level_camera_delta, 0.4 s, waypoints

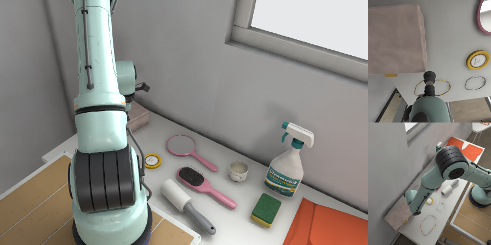R -169 721 864, 0 100 1, 84 1 -55, 40. Camera 814, 4 64 77, 100 -6 0

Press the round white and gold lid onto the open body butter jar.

R567529420500500500500
